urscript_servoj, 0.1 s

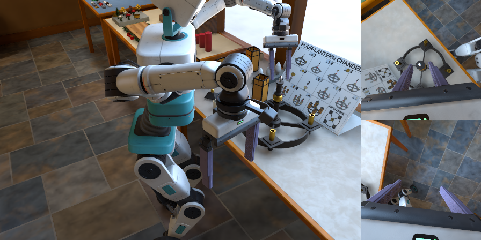R joints 30 127 -24 81 -60 105 -152, 234 -619 1145, 0 0 -100, -77 -64 0, 128. L joints 119 26 -108 87 -50 67 -36, 491 13 1044, 1 -42 -91, -100 -2 0, 52. Torso joints 326. Base. Camera 171 -1184 1701, -7 81 -59, 100 5 -5
servoj([0.5308, 2.2121, -0.4152, 1.4104, -1.0491, 1.8386, -2.6584]) # right
rq_move(0) # right
servoj([2.0720, 0.4535, -1.8852, 1.5114, -0.8707, 1.1645, -0.6355]) # left
rq_move(151) # left
set_torso([0.326])
set_base([0.000, 0.000, 0.0000])

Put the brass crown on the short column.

servoj([0.5312, 2.2130, -0.4148, 1.4115, -1.0487, 1.8388, -2.6576]) # right
servoj([2.1283, 0.5772, -1.8925, 1.6210, -0.8795, 1.1860, -0.5824]) # left
